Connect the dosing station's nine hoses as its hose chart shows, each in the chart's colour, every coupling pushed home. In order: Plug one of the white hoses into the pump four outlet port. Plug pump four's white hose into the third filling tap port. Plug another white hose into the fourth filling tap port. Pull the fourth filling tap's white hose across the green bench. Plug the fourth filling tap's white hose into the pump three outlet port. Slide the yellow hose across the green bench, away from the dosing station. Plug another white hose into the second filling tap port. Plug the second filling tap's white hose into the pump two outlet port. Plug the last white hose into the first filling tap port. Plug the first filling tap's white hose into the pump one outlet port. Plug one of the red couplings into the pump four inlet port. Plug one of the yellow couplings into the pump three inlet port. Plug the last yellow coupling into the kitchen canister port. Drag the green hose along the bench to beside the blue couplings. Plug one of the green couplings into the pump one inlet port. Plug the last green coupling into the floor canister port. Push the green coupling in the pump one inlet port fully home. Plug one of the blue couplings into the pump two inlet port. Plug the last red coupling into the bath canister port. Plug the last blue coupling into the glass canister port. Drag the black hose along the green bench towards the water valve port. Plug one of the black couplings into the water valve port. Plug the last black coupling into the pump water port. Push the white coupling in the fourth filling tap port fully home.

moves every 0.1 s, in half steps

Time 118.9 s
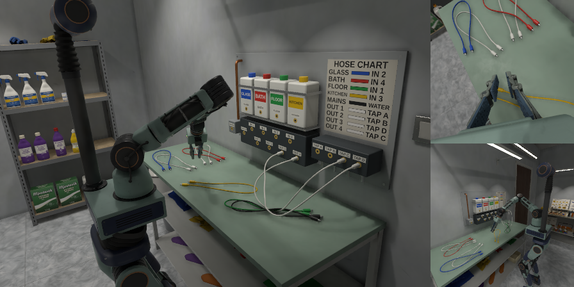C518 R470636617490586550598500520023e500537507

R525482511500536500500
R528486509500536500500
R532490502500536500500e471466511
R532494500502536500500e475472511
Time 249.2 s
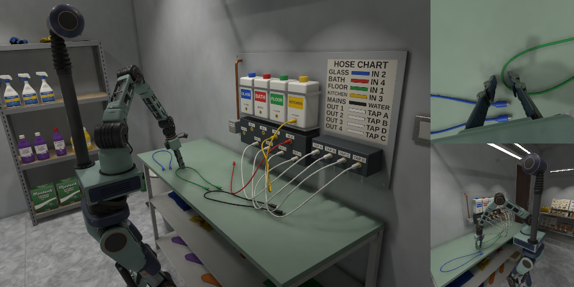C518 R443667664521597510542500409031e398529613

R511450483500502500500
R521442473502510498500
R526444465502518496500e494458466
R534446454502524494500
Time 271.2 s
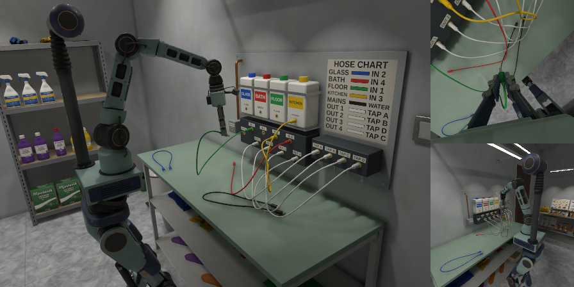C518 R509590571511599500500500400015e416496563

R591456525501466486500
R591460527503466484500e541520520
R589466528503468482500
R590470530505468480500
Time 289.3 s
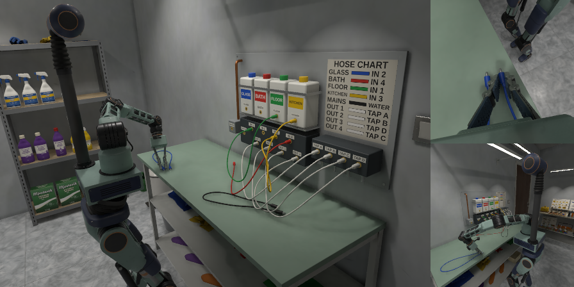C518 R415665662517587453406500467015e365568625

R510420498502496502500
R514404493502492502500e487442485
R522400491500490500500
R529402489498486500500
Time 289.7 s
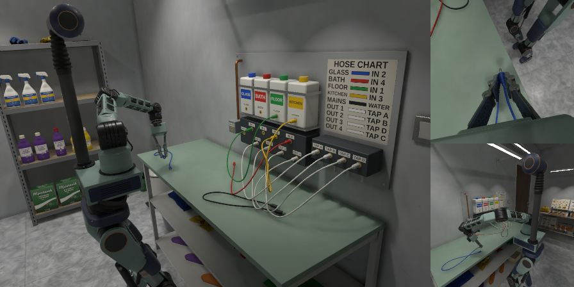C518 R419644660519587455408500461015e363555621

R537404486500484500500
R539404482500482500500
R543406480500480500500
R547408480500478500500
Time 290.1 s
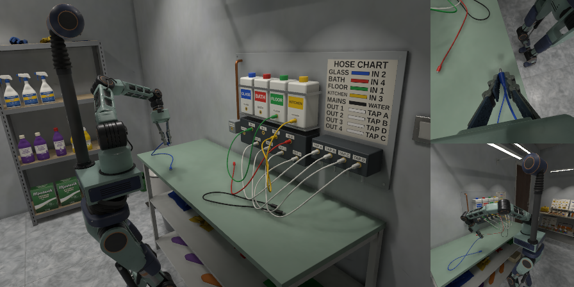C518 R428623656525588459415500448015e363540615

R553410477500478498500
R553414475500478498500e504448470
R555418473500476500500e506450468
R557418471498474500500
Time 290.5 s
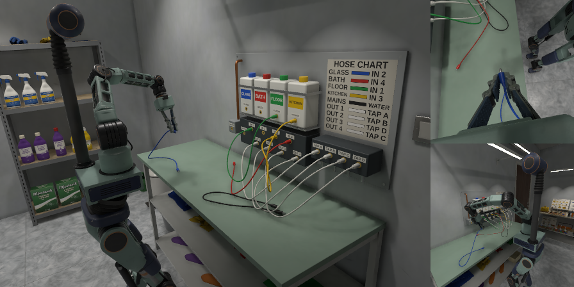C518 R440604650531588465425500433015e365527608

R560420467498472498500
R564424467500472498500
R568426465500472500500
R570432462500470500500
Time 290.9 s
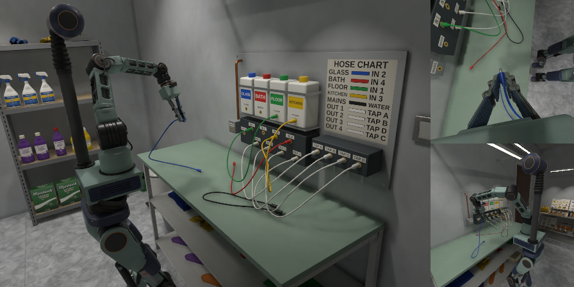C518 R452589643538588471439500421015e369515598

R574436460500468498500
R576442460500466498500
R582452458500464500500
R586464456500464500500
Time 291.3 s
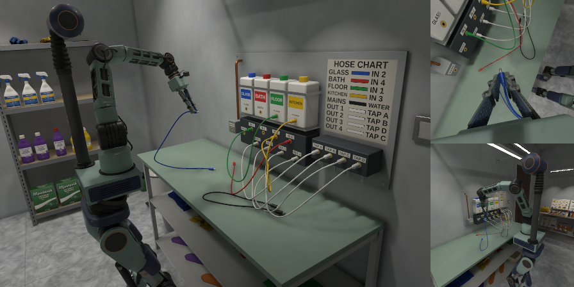C518 R472576633544588483465500406015e377504586

R586478458500464498500
R584492460500464498500
R584502460500464498500
R584510458502464500500
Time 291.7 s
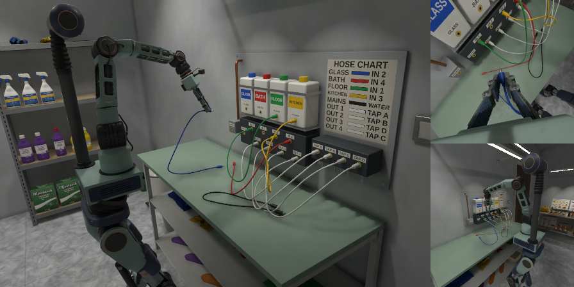C518 R488575624547588494488499401015e387497576

R584514458502464500500
R586518456502464500500
R586524458502462500500
R586528460502464498500
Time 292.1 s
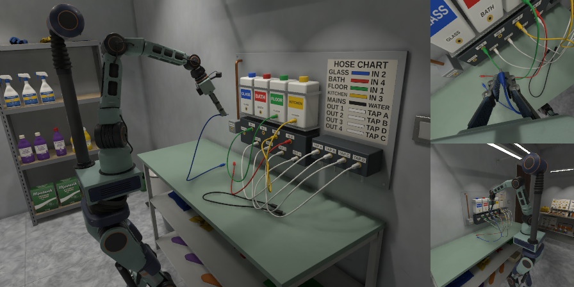C518 R509580613546588509520500402015e399495570

R588532462502464498500
R590538465502464500500
R591544473502468500500
R589550484502472498500
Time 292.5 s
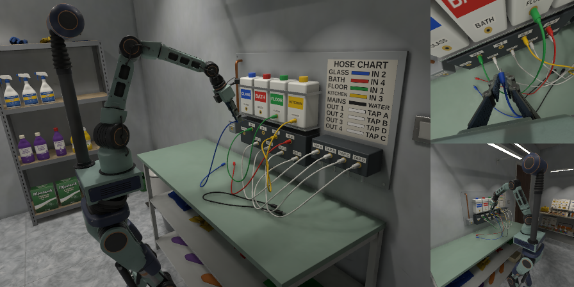C518 R526587607543588519541500409015e415498570

R582556498502480498500
R573558510502488500500
R557558519502494500500
R541554522e545540528
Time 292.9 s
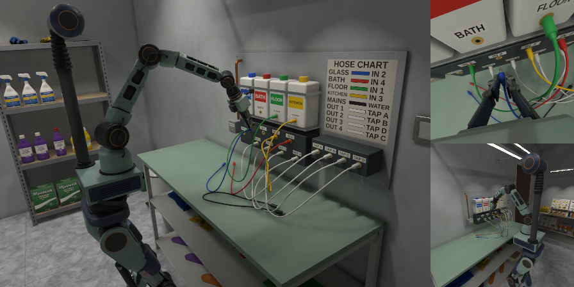C518 R543600608541588524551500414015e432507574

R527546521
R519538517
R510522507500500500500
hold
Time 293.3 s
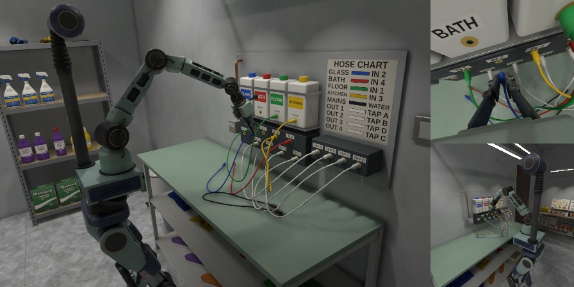C518 R547607610541588524551500414015e438513578

hold
hold
hold
R510500505
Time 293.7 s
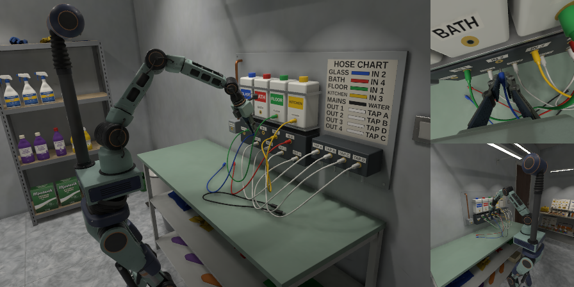C518 R547607611541588525551500414015e438513578

R520500509500498498500
R523502511
R516500509
R514498507
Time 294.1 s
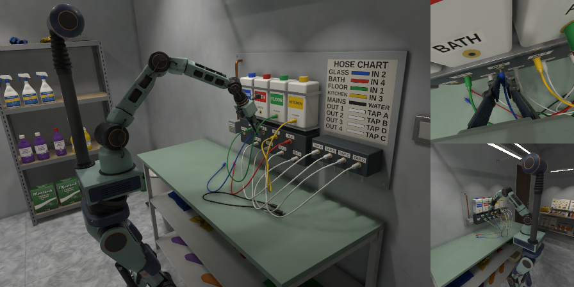C518 R551607613542588525552499415015e441516579

R514498509
R519500513
R521500515
R521500513
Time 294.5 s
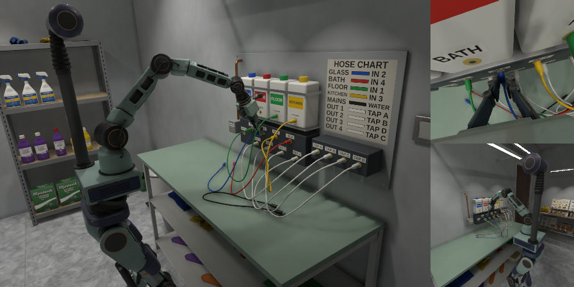C518 R553607614540588524552499415015e443518581

R523500515
R521502515504500492500
R517500511505500490500
R517500511505502490500
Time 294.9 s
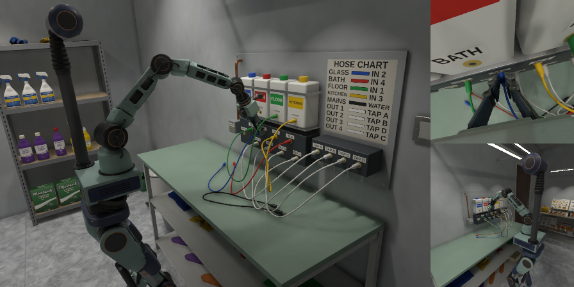C518 R554607614542587525552499415015e444519580

R517500511505500490500
R519500513504500494500
R517498511500500500500
R506498506498500500500
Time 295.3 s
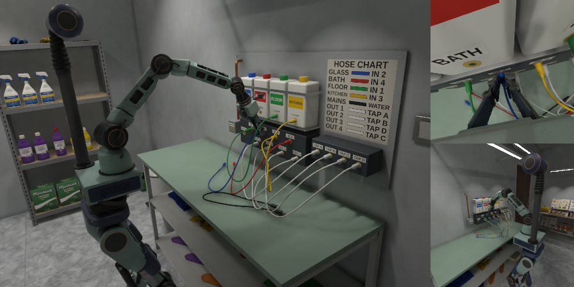C518 R554607614541588524552499415015e444519580

R496498500500500498500
R494498498
hold
R496498498500500502500
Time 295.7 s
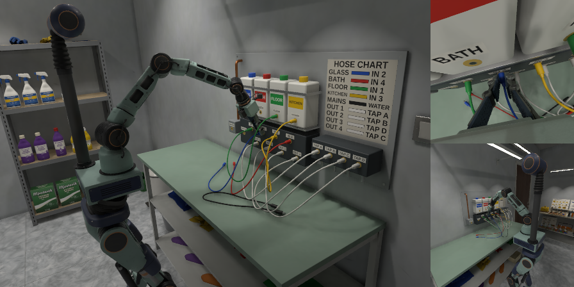C518 R554607614543587525552499414015e442517580

hold
hold
R494498498500500502510
R494498498500500502508
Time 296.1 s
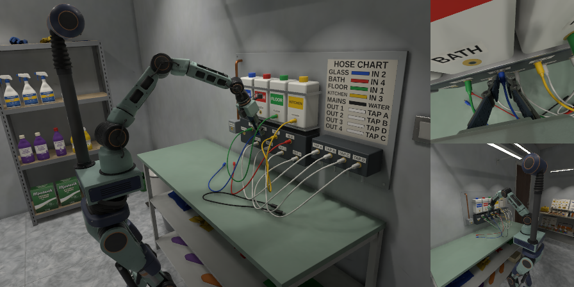C518 R553607614542588525552499414022e443518580

hold
hold
R498498500500500500508
R484478497
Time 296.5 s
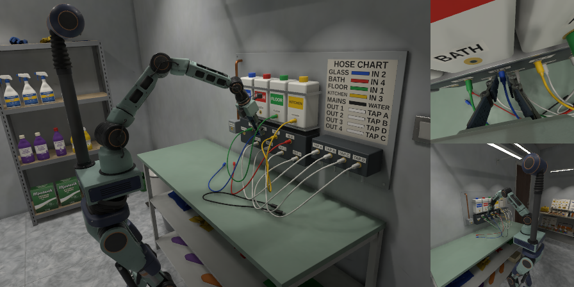C518 R553606614542588525552500414025e442517580

R468458496500498500500
R451454512500492500500
R440460539500486500500
R439480563500482500500
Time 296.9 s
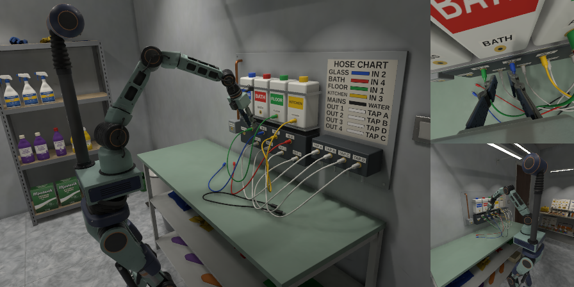C518 R542597619540587528558500418031e434510577

R444498577500478502500e477494515
R452516584500478502500
R458528586500478500500
R462542580500478500500
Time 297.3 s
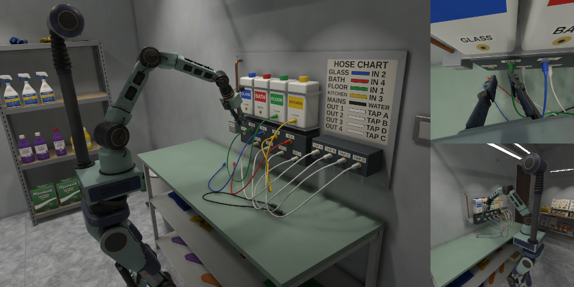C518 R531601637535587534571500429031e430510581

R466550576502478500500
R471560570502478500500
R475568565502478500500
R477578555502478500500
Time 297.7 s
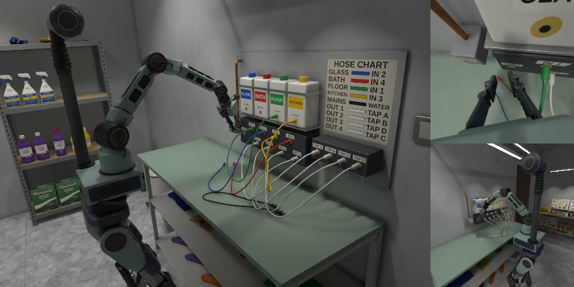C518 R525615653528587540582500442031e435516586

R480584547502478500500
R486588537502478500500
R489590529502478500500
R491588520502480498500e542548508
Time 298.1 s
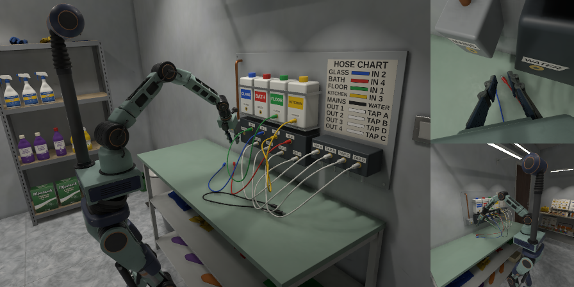C518 R522635660521587544590500457031e444525589

R495582514502482498500e540548506
R496572508502484500500
R498562504502486500500
R498552502
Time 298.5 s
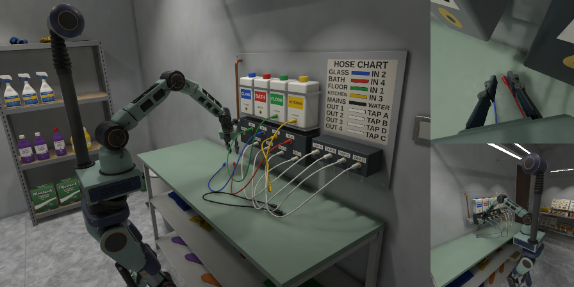C518 R521649662517587547594500466031e452535590

R500538502500496500500
R500522500
hold
hold
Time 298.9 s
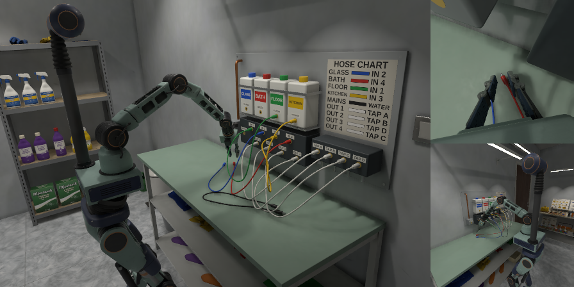C518 R521655662516587547595500468031e454539590

hold
hold
R500518500500504500500
R502538498500508500500
R502544500
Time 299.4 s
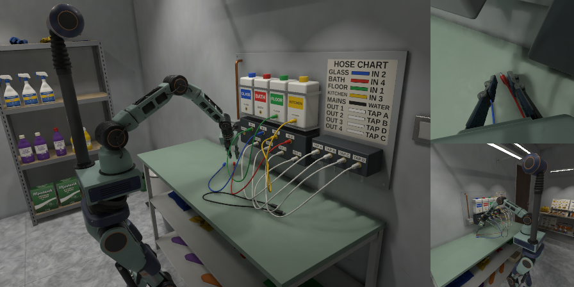C518 R521658662517587547594500465031e455541590

R502538500
R500530500
R498524500
R500512500
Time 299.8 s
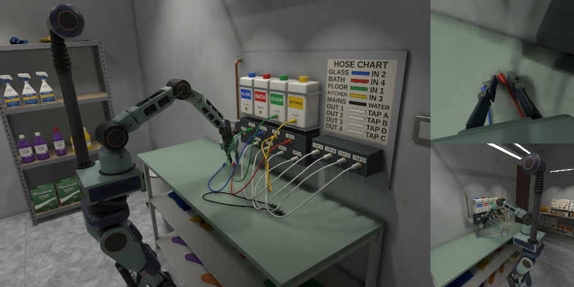C518 R521665662517587547594500465031e458545591

R500504498500502500500
hold
R500500500500500500484
hold
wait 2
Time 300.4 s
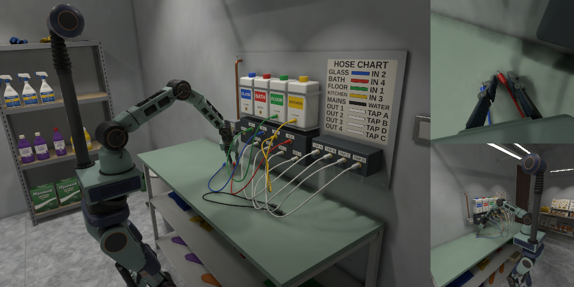C518 R521666662517587547593500464031e458546591

hold
hold
hold
hold
